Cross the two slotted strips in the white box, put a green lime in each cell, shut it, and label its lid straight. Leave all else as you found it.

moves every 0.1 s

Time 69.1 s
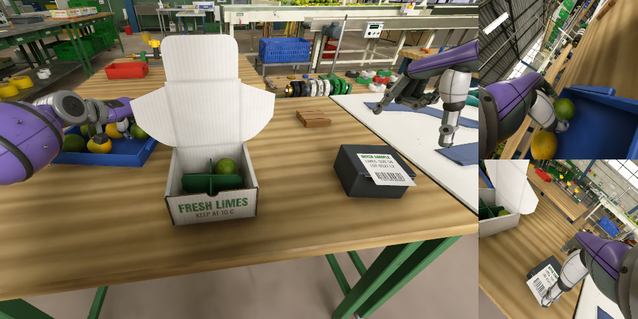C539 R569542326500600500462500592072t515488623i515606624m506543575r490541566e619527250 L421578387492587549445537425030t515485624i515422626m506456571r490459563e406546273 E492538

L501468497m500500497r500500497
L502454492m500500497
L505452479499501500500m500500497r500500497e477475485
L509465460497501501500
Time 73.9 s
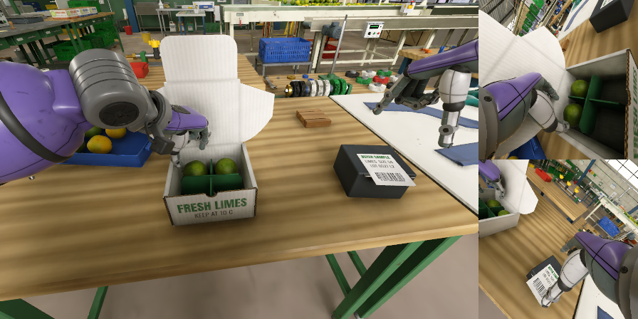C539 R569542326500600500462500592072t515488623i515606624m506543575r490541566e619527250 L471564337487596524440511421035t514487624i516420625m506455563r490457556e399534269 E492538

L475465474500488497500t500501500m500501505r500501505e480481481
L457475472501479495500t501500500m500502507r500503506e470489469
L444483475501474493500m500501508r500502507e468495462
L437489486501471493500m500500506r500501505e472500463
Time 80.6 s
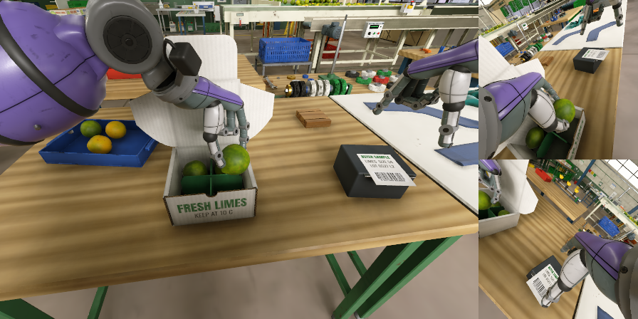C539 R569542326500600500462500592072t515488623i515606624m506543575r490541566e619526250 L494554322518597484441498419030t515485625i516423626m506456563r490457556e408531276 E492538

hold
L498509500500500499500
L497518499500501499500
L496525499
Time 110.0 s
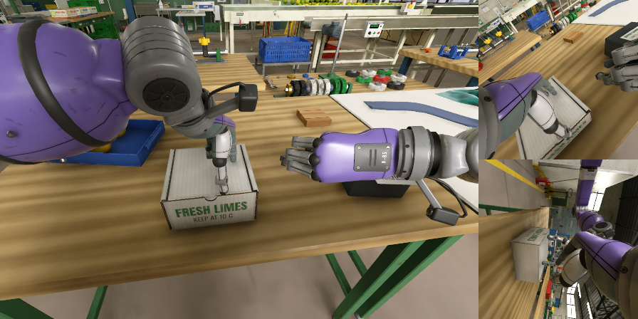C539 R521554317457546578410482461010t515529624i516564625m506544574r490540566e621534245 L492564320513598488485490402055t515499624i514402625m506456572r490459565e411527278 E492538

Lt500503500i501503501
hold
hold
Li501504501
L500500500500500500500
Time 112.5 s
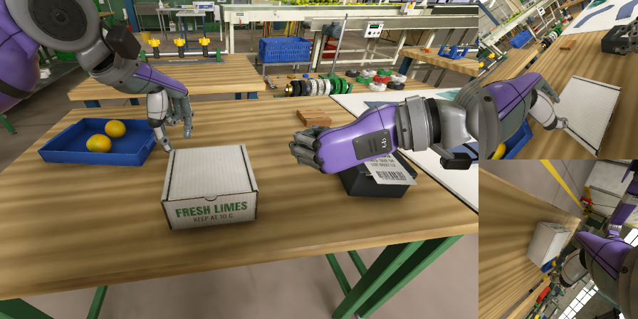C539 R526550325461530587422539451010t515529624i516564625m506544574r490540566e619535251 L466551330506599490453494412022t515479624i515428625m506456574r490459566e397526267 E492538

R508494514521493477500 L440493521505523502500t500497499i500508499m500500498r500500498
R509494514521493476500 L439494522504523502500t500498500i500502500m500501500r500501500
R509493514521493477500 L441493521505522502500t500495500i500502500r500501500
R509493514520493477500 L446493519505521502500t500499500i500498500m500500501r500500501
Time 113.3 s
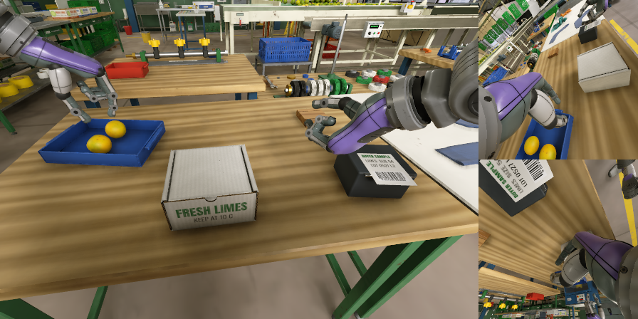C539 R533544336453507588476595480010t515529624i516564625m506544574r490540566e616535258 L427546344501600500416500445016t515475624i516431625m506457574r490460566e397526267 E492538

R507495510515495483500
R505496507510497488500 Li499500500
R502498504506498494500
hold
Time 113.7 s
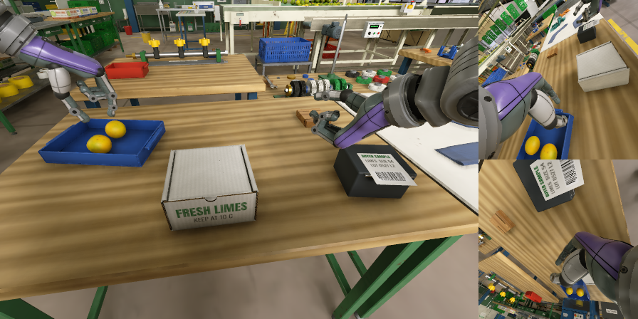C539 R535541340447500585500600500010t515529624i516564625m506544574r490540566e615535259 L426546344500600500416500446017t515476624i515431625m506457574r490460566e397526267 E492538

hold
hold
B498501496
B492503484
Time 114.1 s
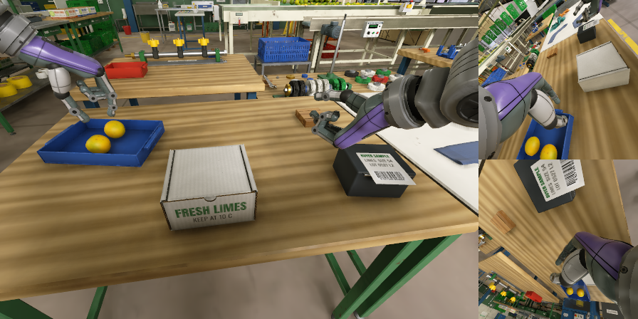C539 R535542340448500585499600500010t515529624i516564625m506544574r490540566e615535259 L426546344500600500416500446017t515476624i515431625m506457574r490460566e397526267 E492538

B484506467
B476510450
B471513439
B468515432
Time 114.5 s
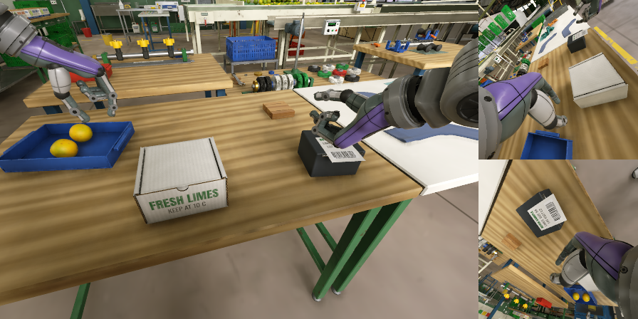C539 R535542340448500585499600500010t515529624i516564625m506544574r490540566e614535263 L426546344500600500416500446017t515476624i515431625m506457574r490460566e396526267 E492538

L499500500 B469514432
B471513437
B476510448
B483507464
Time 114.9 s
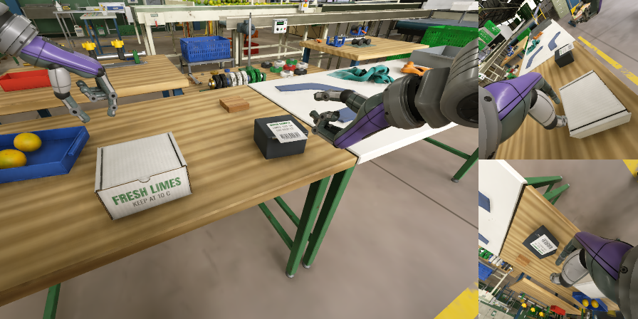C539 R535541340447500585499600500010t515529624i516564625m506544574r490540566e615535261 L426546344500600500416500446017t515476624i515431625m506457574r490460566e396526267 E492538

B492504482
hold
hold
hold
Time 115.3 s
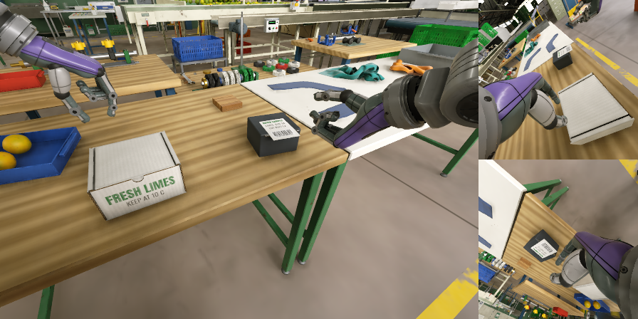C539 R535542340448500585499600500010t515529624i516564625m506544574r490540566e616535258 L426546344500600500416500446017t515476624i515431625m506457574r490460566e397526267 E492538

hold
hold
hold
R500512500
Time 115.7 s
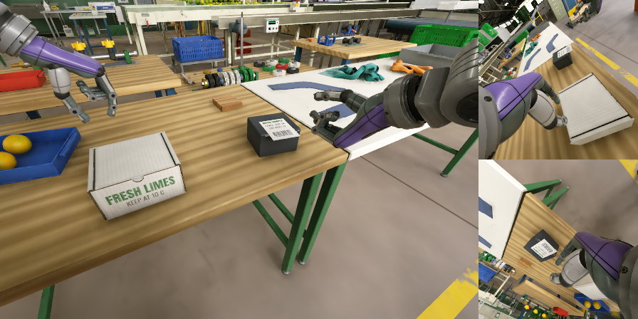C539 R535542340448500585499600500010t515529624i516564625m506544574r490540566e616535258 L426546344500600500416500446017t515476624i515431625m506457574r490460566e397526267 E492538

R500525500
R500542501
R499552505
R496552514
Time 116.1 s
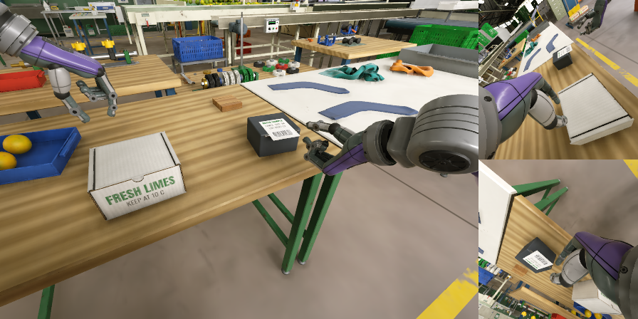C539 R535560342448500585499600500010t515529624i516564625m506544574r490540566e616539257 L426546344500600500416500446017t515476624i515431625m506457574r490460566e397526267 E492538

R493544523
R491531526500500499500
R492519524
R495508514
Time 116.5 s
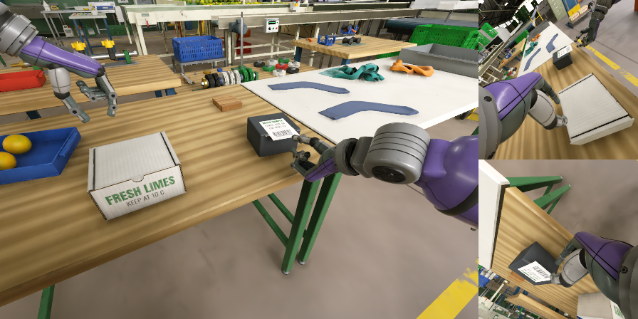C539 R531572352447500585500600500010t515529624i516564625m506544574r490540566e611547263 L426546344500600500416500446017t515476624i515431625m506457574r490460566e397526267 E492538

R499502504500500500500
hold
hold
R498500507t500502500i500498500 L500505500
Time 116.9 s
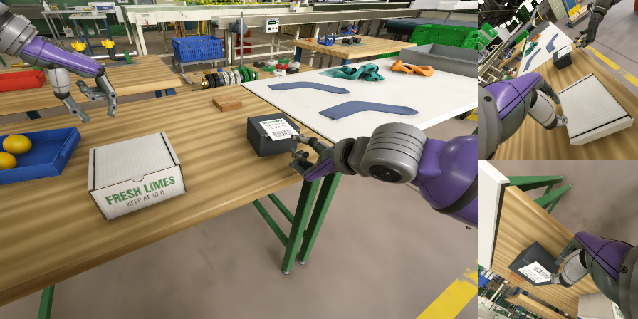C539 R531572352447500585500600500010t515529624i516564625m506544574r490540566e611547264 L426546344500600500416500446017t515476624i515431625m506457574r490460566e397526267 E492538

R496499514t500501500 L500509500
R495499517t500506499i500494498m500500498r500500499 L500507500
R495499516t500499500i499500500m500500501r500500501
R496500514t500503499i500497499m499500500r500500499
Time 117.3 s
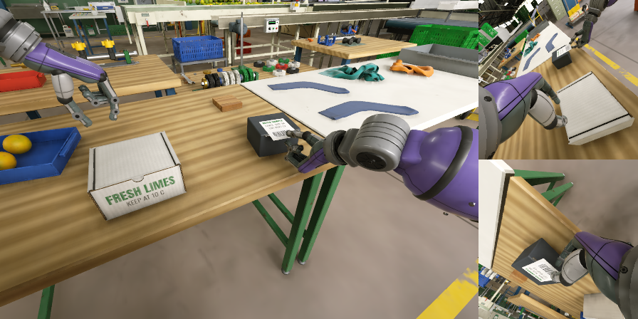C539 R529572359447500585500600500006t515532624i516561625m506544574r490540566e607549268 L426548344500600500416500446017t515476624i515431625m506457574r490460566e396528267 E492538

R496500513t500499501i500502501m500500501r500500501
R497500508t500501500i500499500
Rt501505499i501495499m500500498r500500499
Rt500500501i500501500m500500501r499500500
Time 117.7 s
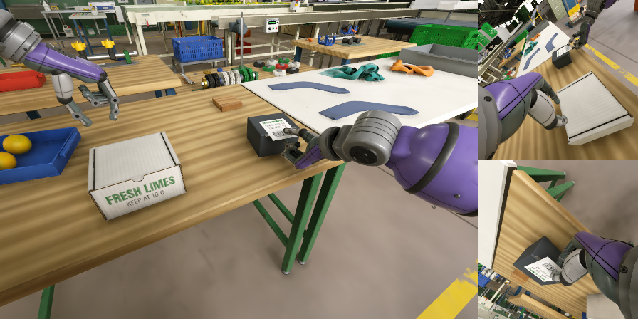C539 R528572362447500585500600500004t515533624i516560625m506544574r490540566e605550271 L426548344500600500416500446017t515476624i515431625m506457574r490460566e397528267 E492538

Rt500499501m500500501r500500501
Rt499499501i499501501r500500501
Rt500505500i500498501
Rt500506500i500496501
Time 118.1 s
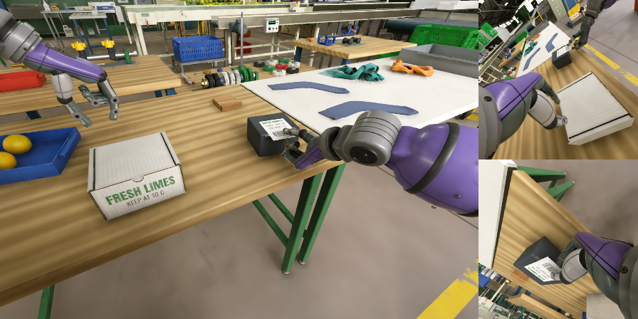C539 R528572362447500585500600500003t515534625i516560626m506544574r490540566e605550271 L426548344500600500416500446017t515476624i515431625m506457574r490460566e396528267 E492538

Rt500506500i501495500
Rt500505500i501493500
Rt500505500i501493500
Rt500503499
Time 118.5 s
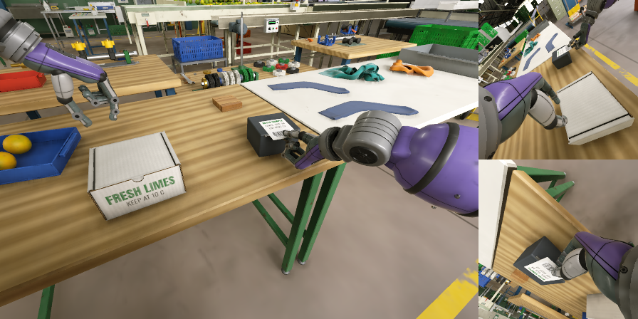C539 R528572362447500585500600500000t515540625i516554626m506544574r490540566e605550271 L426548344500600500416500446017t515476624i515431625m506457574r490460566e396528267 E492538

Rt500508497i501491497m500500498r500500498
Rt501514495i502486495m500500497r500500497
Rt502515494i503484493m500500497r500500497
Ri503485494m500500497r500500497
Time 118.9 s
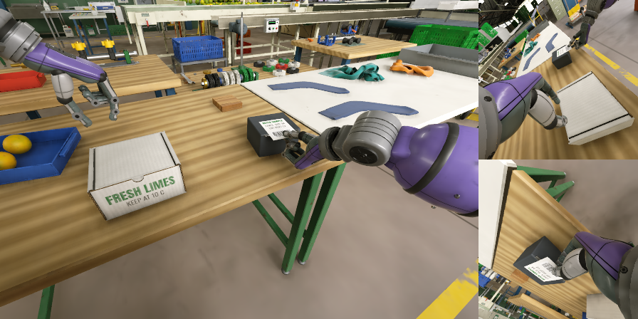C539 R528572362447500585500600500000t515542624i517552626m506544572r490540563e605550271 L426548344500600500416500446017t515476624i515431625m506457574r490460566e396528267 E492538

R501498499m500500497r500500497
R503493494t501514495m500500497r500500497
R504487487i501485494m500500497r500500497
R499480480499499500500m500500497r500501497
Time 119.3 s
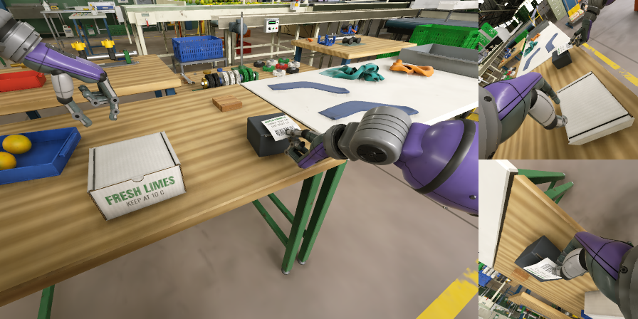C539 R529568358447500585500600500000t515542624i517552626m506544568r490540560e607548269 L426548344500600500416500446017t515476624i515431625m506457574r490460566e396528267 E492538

R489477478497498500500m500500497
R469476478495498500500e489491516
R451476479493498500500m500500497r500501498
R442477479492497500500
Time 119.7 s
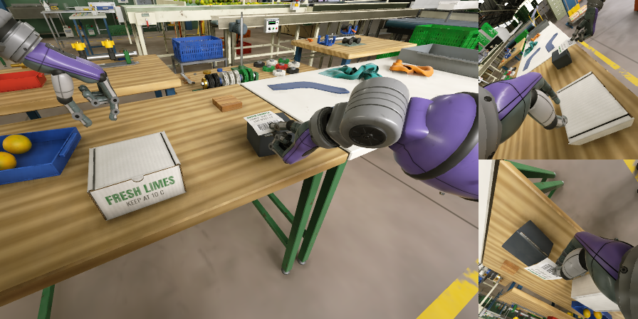C539 R514558349445507583500600492000t515542624i516552626m506544564r490542557e603545275 L426548344500600500416500446017t515476624i515431625m506457574r490460566e397528267 E492538

R441478480492497500500
R441479480492497500500m500501499r500501499
R442482481492496500500
R444486483492496500500
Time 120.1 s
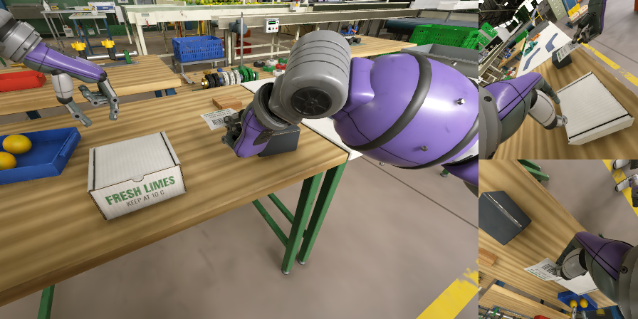C539 R490550341441516579501598480000t515542624i516552626m506545563r490543556e584542290 L426548344500600500416500446017t515476624i515431625m506457574r490460566e397528267 E492538

R446490486492497500500
R448494488493497500500
R451497490494497500500
R453500492494498500500
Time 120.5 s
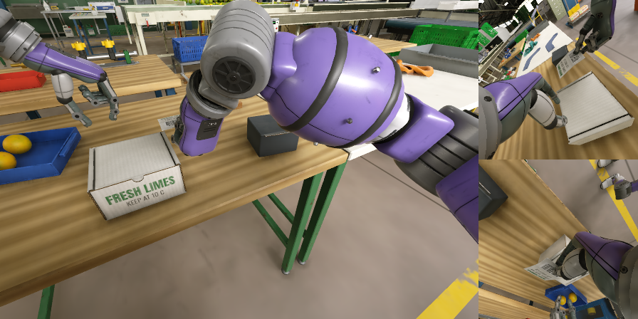C539 R471548336438523575502596472000t515542624i516552626m506545563r490543556e564539299 L426548344500600500416500446017t515476624i515431625m506457574r490460566e397528267 E492538

R455502492494498500500
R456502493494498500500
R458502493495498500500
R463502494496498501500
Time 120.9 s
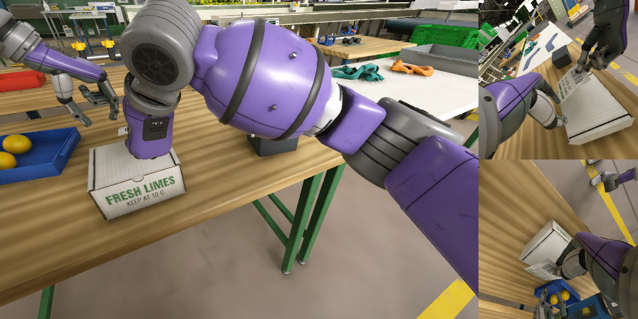C539 R450549333436530570503593463000t515542624i516552626m506545563r490543556e546537301 L426548344500600500416500446017t515476624i515431625m506457574r490460566e397528267 E492538

R470502495496498501500e474494499
R483501497
R494500499t504513495
R500500500500500500500
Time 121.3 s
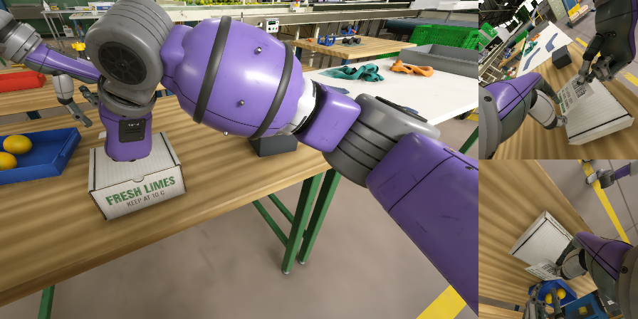C539 R443550332435532569503592460000t515542624i517552626m506545563r490543556e539535301 L426549344500600500416500446017t515476624i515431625m506457574r490460566e396528267 E492538

hold
R500500500
R500502501497500497500
R500505502493500494500
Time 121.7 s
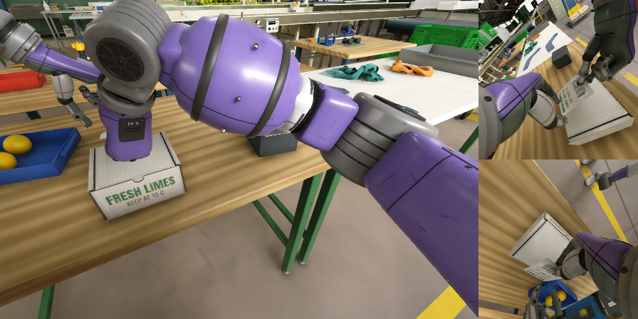C539 R443551332436536568506590458000t515542624i517552626m506545563r490543556e538535301 L426549344500600500416500446017t515476624i515431625m506457574r490460566e396528267 E492538

R499506503492500493500
R499507503492500493500 L501501500
R499509502494500494500 L507507502
R500511501496500496500 L512513505500499499500
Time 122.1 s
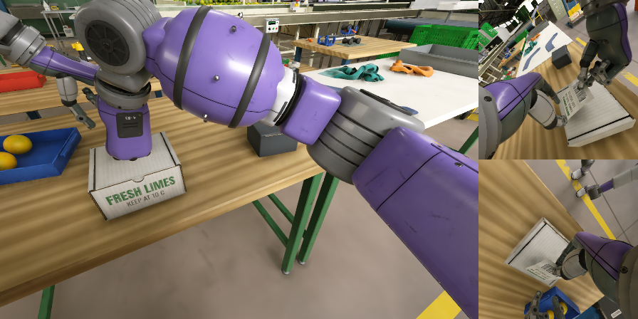C539 R443554333439547564513585449000t515542624i517552626m506545563r490543556e533533300 L427550345500600500416500446017t515476624i515431625m506457574r490460566e397528267 E492538

R501513499 L516517507
R502512497499500500500 L516518506
R502511496 L513520504
R502509496 L509520503
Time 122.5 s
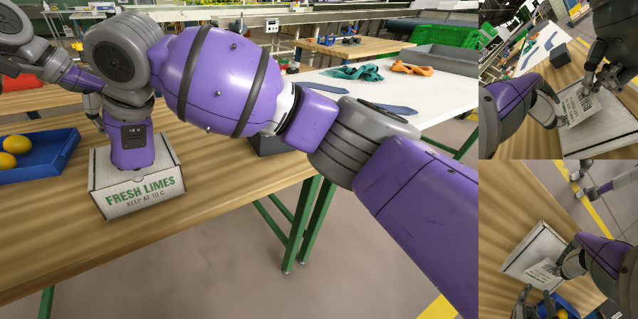C539 R444559332440550563514584447000t515542624i517552626m506545563r490543556e533536300 L434557347500600500416500445017t515476624i515431625m506457574r490460566e398533269 E492538

R501506497 L504520502
L501518501
L499515500
L500512500
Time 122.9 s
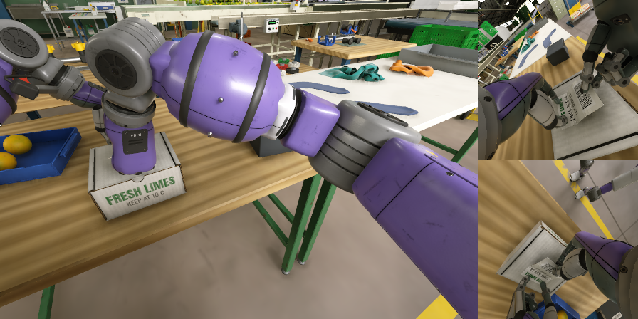C539 R444561331440550563514584447000t515542624i517552626m506545563r490543556e534537300 L435565348501600500416501445017t515476624i515431625m506457574r490460566e398537268 E492538

L500506500
hold
L500505500
Lt500495499i501504499m500500499r500500499
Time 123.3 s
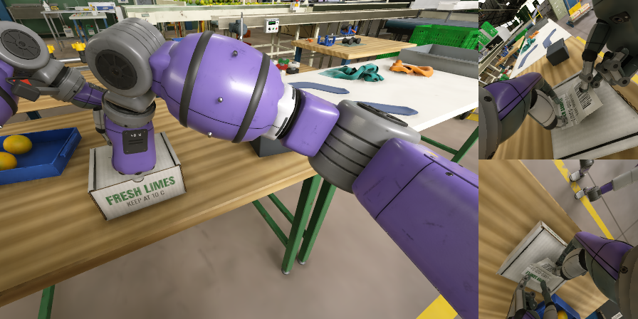C539 R444561331440550563514584447000t515542624i517552626m506545563r490543556e534537300 L435566348501600500416501445018t515476624i515431625m506457574r490460566e398537268 E492538

Rt502510497i502489496 Lt500491498i501509498m500500497r500500497
Rt501503499i501496499 Lt500490498
Rt500499500i500501500 Lm500500497r500500497
Rt500499500 Lt500504501i499493502m500500502r500500502
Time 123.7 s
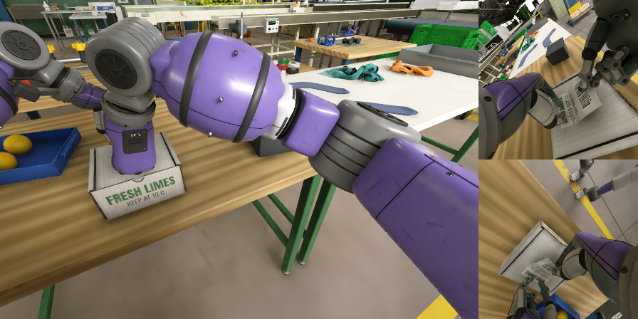C539 R444561331440550563514584447000t515541624i517553626m506545563r490543556e534537301 L435566348500600500416500445007t515470623i516439623m506457571r490460563e398537268 E492538

Rt500498500i499502500 Lt500507502i499490502
Rt500498500i499502500 Lt499509502i499489502
Rt500494500i499506500m500500502r500499502 Lt499508502i499490502m500500502
Rt500490500i499512499m500501504r500499505 L500500500t499508502i499492502
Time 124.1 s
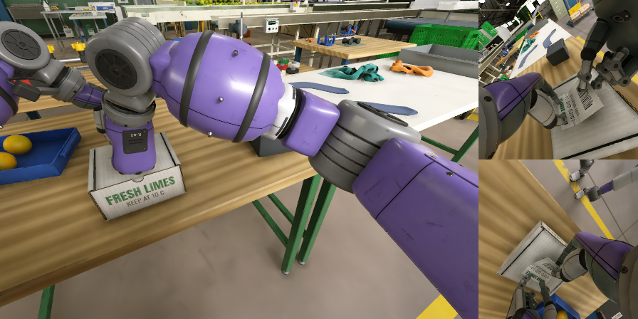C539 R444561331440550563514584447000t515537624i516557626m507545564r490542557e534537301 L435566348501600500416501445015t515474624i515431625m507457574r490460566e398537268 E492538

Ri499512498m500498507r500499505 Lt499508502
Ri499510498m500499504r500499505 Li499495501
Rm500497505r500499505 L500502500t500502500
Rm500499504r500499504 Li500499500
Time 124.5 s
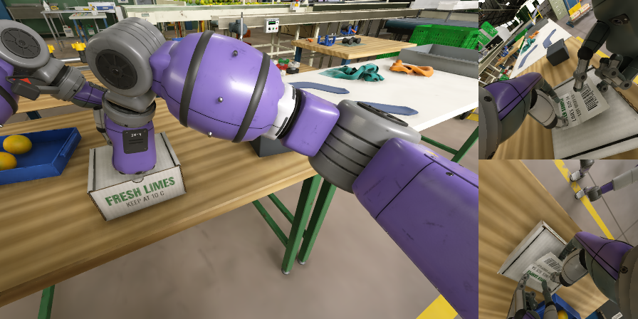C539 R444561331440549563514584447011t515530624i515569624m507543571r490541564e534537300 L435565348501600500416501445023t515480625i515427626m507457574r490460566e398537268 E492538

Ri499500500r500499503 Lt500500499
Ri499499500 Lt500499499i500501499
Ri499498501m500501501 Lt500498499
Ri500497501m500501501 Lt500497499i500502499
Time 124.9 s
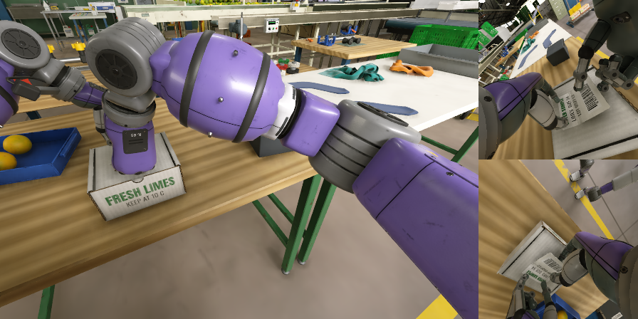C539 R444561331440550563514584447011t515530624i515568624m507543573r490540566e534537300 L435565348501600500416501445022t515479625i515427626m507457574r490460566e398537268 E492538

Ri500497501 Lt500497500i500503500
R501500498i500497501 Lt500497500
R503500493m499500501 Li500504500
R507499490499500500500i500498500 Lt500499500
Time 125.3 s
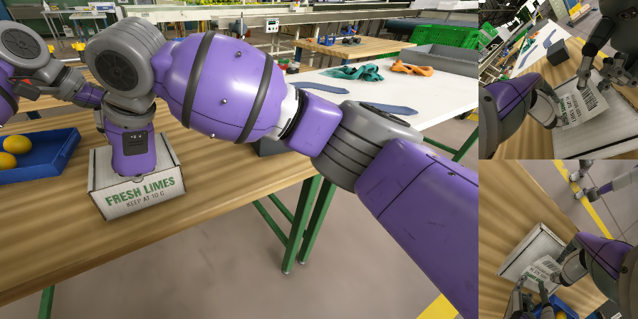C539 R445561329440549563514584447009t515530624i515565626m506543574r490540566e535537300 L435565348501600500416501445018t515476624i515428626m507457574r490460566e398537268 E492538

R513494491497500498500i500499500 Li500504499
R520485498494500496500 Li500504499
R529473511489500494500 Li500504499
R539468524487499493500e513472501 Li500501500
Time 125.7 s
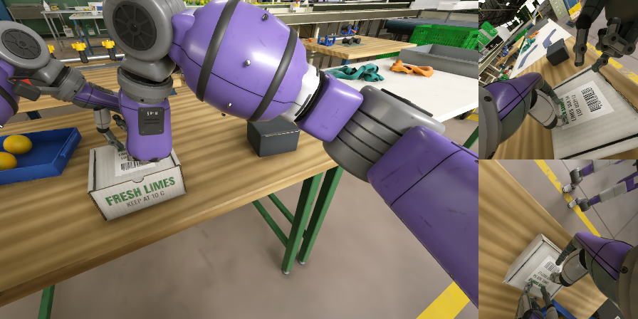C539 R453555329442558558518578440009t515530624i515564626m506543574r490540566e539533301 L435566348501600500416501445015t515475624i515432625m507457574r490460566e398537268 E492538

R546471533488497494500e519467500 Li500499500
R549478537491496495500e519469499 L500499500t499501500
R549481538494496496500e516474498 L499496498t499502500
R544483535495496496500e507479497 L502493493500501501500
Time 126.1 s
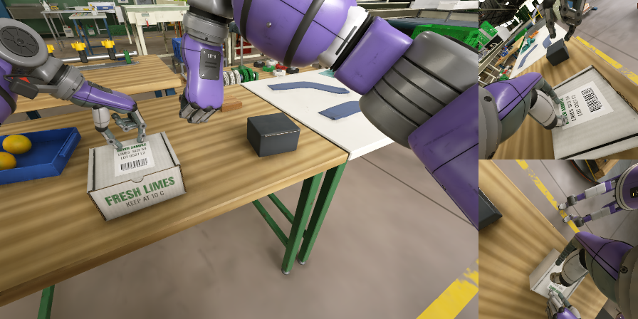C539 R476543345444570545528566431009t515530624i515564626m506543574r490540566e546520300 L435564347500600500416500445017t515476624i515431625m507457574r490460566e398536268 E492538

R535487527496497497500 L508493483t500501500
R524491518497498498500 L511497479t500499500
R510496508 L508505483
R502499503 L505509490
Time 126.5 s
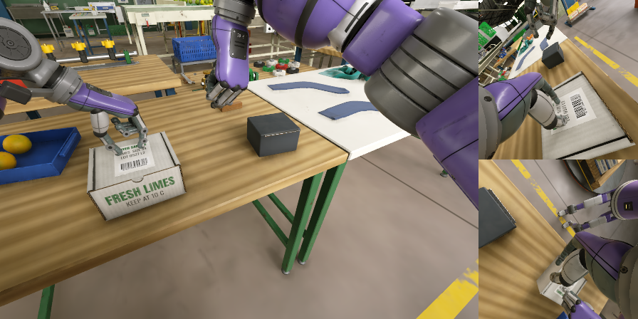C539 R484540351445573540531563429009t515530624i515564626m506543574r490540566e546516300 L438564340499600500416500446017t515476624i515431625m507457574r490460566e394537264 E492538

L502510496
L501508500
L500506500
Li500499501
hold
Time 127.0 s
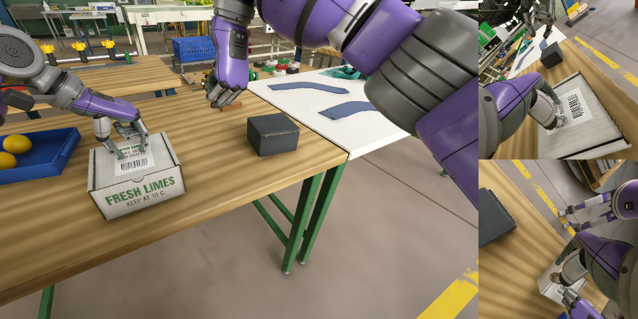C539 R484540351445573541531563429009t515530624i515564626m506543574r490540566e546516300 L439565339500600500416500446017t515476624i515432625m507457574r490460566e393539263 E492538

L499503500
L500497499t501500500
L503492494500500500500i500498501
L509491484
L511496478i500501500e489498487
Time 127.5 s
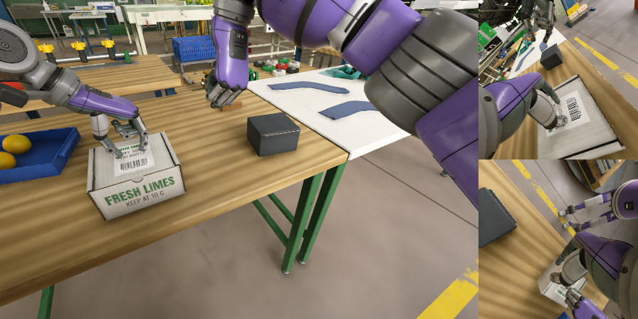C539 R484540351445573541531563429009t515530624i515564626m506543574r490540566e546516300 L440563337500600500416500446018t515476624i515430626m507457574r490460566e391538261 E492538

L510504482
L506509490i500501499
L502512496
L500510499
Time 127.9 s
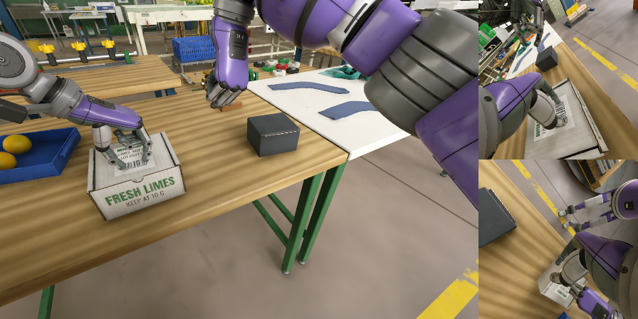C539 R484540351445573541531563429009t515530624i515564626m506543574r490540566e546516300 L443566331500600501416500446017t515476624i515431625m507457574r490460566e389539258 E492538

L499507500
hold
L500507500
L500503500t500500501
L499494500
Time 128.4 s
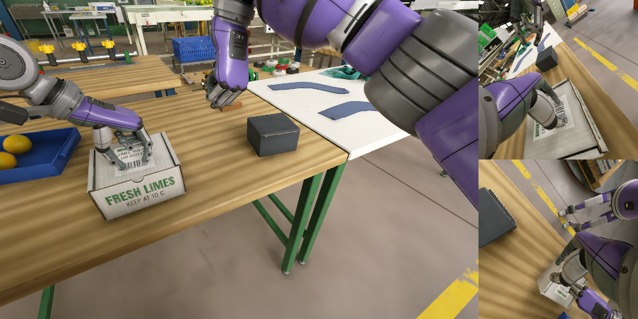C539 R484540351445573541531563429009t515530624i515564626m506543574r490540566e546516300 L443566331500600501416501446017t515476624i515431625m507457574r490460566e389539258 E492538

L494483496i500500501
L480474488
L466473480
L455474475t500500499e481487472
